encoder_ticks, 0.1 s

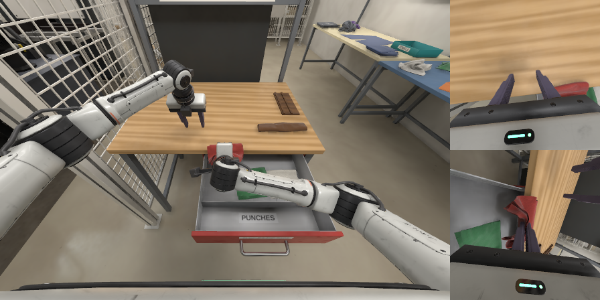R joints 48 13 -77 103 0 -90 -13, 538 1 900, 77 0 -63, 63 0 77, 4. L joints 77 18 -73 62 60 -81 42, 671 133 951, 34 0 -94, 0 -100 0, 60. Torso joints 405. Base. Head 0 49. Camera 148 0 1372, 66 0 -75, 0 -100 0
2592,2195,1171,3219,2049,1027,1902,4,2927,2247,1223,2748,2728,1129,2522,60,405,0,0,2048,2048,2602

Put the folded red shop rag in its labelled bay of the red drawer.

2583,2192,1168,3180,2046,1064,1905,0,2927,2247,1223,2748,2728,1129,2522,60,405,0,0,2048,2048,2601
